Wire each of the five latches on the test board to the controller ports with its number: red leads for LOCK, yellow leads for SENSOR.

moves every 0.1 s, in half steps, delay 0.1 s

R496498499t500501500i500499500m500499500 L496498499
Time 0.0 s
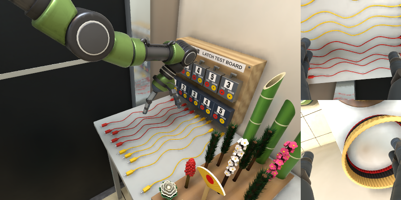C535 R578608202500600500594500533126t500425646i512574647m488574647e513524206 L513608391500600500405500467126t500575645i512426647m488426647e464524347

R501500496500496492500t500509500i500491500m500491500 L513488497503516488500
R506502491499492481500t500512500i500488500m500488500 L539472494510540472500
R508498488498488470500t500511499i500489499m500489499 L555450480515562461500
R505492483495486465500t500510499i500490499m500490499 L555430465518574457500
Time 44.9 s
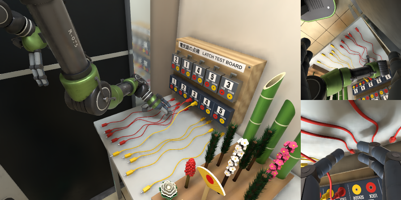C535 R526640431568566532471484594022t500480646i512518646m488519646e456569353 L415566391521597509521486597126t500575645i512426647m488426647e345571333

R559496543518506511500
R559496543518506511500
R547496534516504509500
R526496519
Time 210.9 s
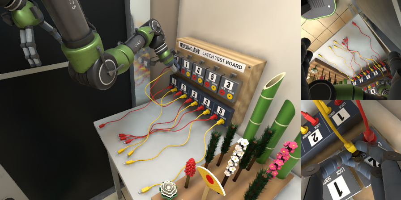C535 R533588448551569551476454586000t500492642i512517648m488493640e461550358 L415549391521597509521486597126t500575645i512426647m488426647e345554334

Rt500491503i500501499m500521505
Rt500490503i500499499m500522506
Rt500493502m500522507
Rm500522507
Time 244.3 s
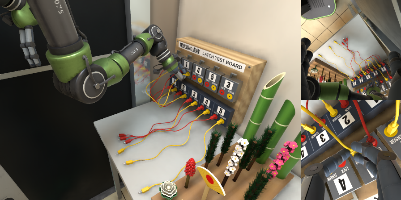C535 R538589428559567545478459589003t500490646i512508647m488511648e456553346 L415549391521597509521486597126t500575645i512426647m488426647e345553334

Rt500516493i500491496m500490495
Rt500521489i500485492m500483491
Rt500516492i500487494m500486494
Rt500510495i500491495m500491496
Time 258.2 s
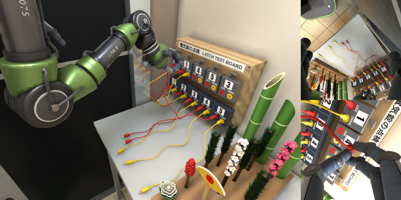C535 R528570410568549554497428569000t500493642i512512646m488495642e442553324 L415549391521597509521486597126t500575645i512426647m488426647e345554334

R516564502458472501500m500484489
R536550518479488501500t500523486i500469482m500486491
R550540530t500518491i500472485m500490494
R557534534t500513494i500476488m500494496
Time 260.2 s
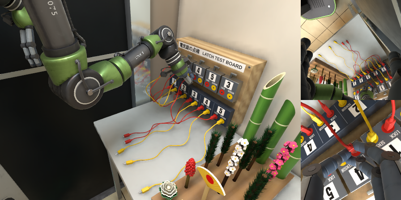C535 R545588420555566551477454586000t500492644i512512646m488496643e455553341 L415549391521597509521486597126t500575645i512426647m488426647e345554334

R509498505
R514498508
R520498512t500512495i500480490m500494497
R525500515t500515492i500477488m500492495
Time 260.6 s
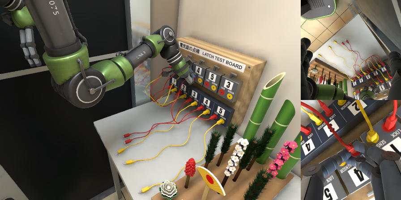C535 R547588421555567551477454586000t500491644i512511646m488496643e457553343 L415549391521597509521486597126t500575645i512426647m488426647e345553334

R525502513t500519490i500476487m500489494
Rt500523487i500474486m500488492
Rt500525485i500471484m500486491
R511500505t500528482i500469481m500485489
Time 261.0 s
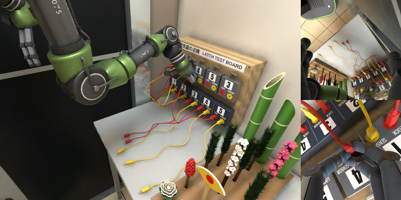C535 R549588422554567551477454586000t500492643i512511645m488494641e458553345 L414548391521597509521486597126t500575645i512426647m488426647e345553334

Ri500468481m500486490
Rt500527483m500486491
Rm500487492
hold
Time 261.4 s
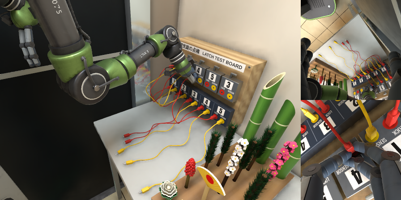C535 R549588423555567551477454586000t500493642i512511646m488492640e458553345 L414549391521597509521486597126t500575645i512426647m488426647e345554334

hold
hold
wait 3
Rt500526484i500467479
R508498502
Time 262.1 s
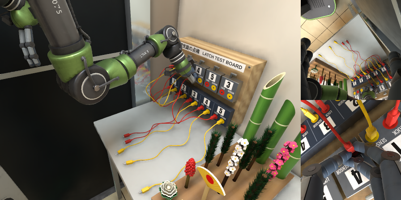C535 R549588423555567551477454586000t500493642i512512646m488492640e458553345 L414548391521597509521486597126t500575645i512426647m488426647e345554334

R504496499
R501496498t500516492i500478490m500493496
Rt500503499i500496499m500499499
Rt500499500i500501500m500501500
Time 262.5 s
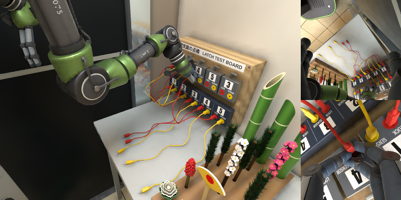C535 R549588422555567551477454586000t500492643i512512646m488492640e458553345 L415549391521597509521486597126t500575645i512426647m488426647e345554334

Rt500498500i500502500m500503500
Rt500497499i500503499m500504500
R500496500t500495500i500505499m500510502
Rt500494502i500505500m500519505
Rt500493503i500503501m500521507
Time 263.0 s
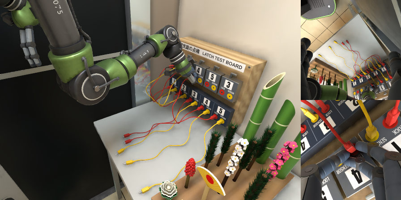C535 R549588422555567551477454586003t500487643i512518646m488496639e458553345 L415549391521597509521486597126t500575645i512426647m488426647e345553334

Rt500494503i500500501m500523508
Rm500524508
Rm500525508
Rm500526508
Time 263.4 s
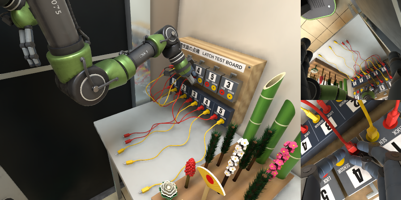C535 R548588422555567551477454586013t500482645i512518647m488505641e458553344 L415548391521597509521486597126t500575645i512426647m488426647e345554334

Rm500527508
Rm500529508
Rm500531508
Ri500499499m500533508
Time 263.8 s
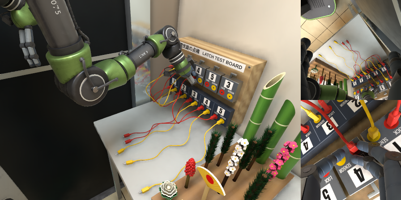C535 R548588421555567550478454586015t500482646i512518647m488508642e457553344 L415548391521597509521486597126t500575645i512426647m488426647e345554334

Rm500534508
Rm500534508
R508496510499500498500m500535507
R502496509497500495500m500536507
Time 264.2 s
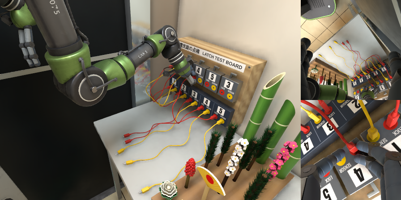C535 R548588421555567550478454586017t500482646i512518646m488512644e457553344 L414548391521597509521486597126t500575645i512426647m488426647e345554334

R495498509494502492500m500536507
R490500508494504492500m500535506
R490500508494504492500m500533504
R496500507m500528503
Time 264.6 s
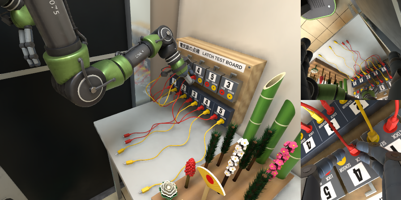C535 R546588421558567547477458588023t500482646i512518646m488524649e456553343 L414548391521597509521486597126t500575645i512426647m488426647e345553334

Rm500522502
Rm500516501
Rm500507501
Rm500504500
R503500505m500501500
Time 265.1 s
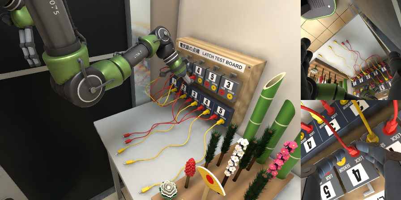C535 R545588421559566546477459588027t500482646i512518646m488532650e456553343 L415548391521597509521486597126t500575645i512426647m488426647e345554334

R499502502498502501500m500499500
R499504498t500505500i500496500m500490498
R499504498m500487497
Rt500505500i500496500m500487497
